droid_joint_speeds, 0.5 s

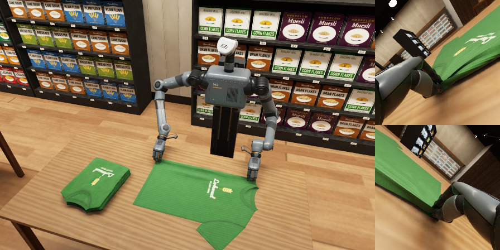R joints -13 72 -36 103 -47 -23 116, 486 -360 30, 37 0 -93, 93 0 37, 0, tips 15 37 124, 24 49 125, 6 50 126, -13 48 121. L joints -22 24 -1 114 -164 32 -172, 487 243 32, 37 0 -93, -93 1 -37, 0, tips 16 -35 124, 24 -53 126, 6 -51 126, -13 -49 121. Torso joints 717. Base. Camera 1628 167 1253, -77 -22 -60, -27 96 0

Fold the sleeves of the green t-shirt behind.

[-0.09, -0.05, 0.07, -0.01, -0.14, 0.02, 0.07, 1.00, 0.000, 0.000, 0.000, 0.000, 0.000, 0.000, 0.000, 0.000, 0.000, 0.000, 0.000, 0.000, -0.06, 0.00, -0.01, 0.01, -0.02, -0.07, 0.00, 1.00, 0.000, 0.000, 0.000, 0.000, 0.000, 0.000, 0.000, 0.000, 0.000, 0.000, 0.000, 0.000, 0.000, 0.000, 0.000, 0.000]
